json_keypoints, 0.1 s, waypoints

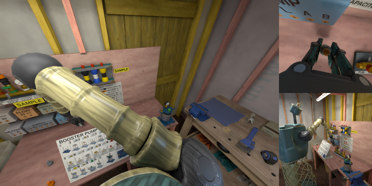R 876 -120 101, 23 -16 -96, -57 -82 -1, 28. Base. Head -49 35. Camera 108 -68 822, 53 -62 -58, -76 -65 0
{"arm": {"points": [848.1, -101.0, 215.9, 889.9, -100.0, 100.8, 862.5, -139.6, 100.6]}, "base": [0.0, 0.0, 0.000], "head": [-0.860, 0.618]}

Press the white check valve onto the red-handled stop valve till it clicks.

{"arm": {"points": [784.4, -171.9, 276.6, 816.0, -189.4, 160.5, 782.8, -209.0, 160.9]}, "head": [-0.846, 0.619]}
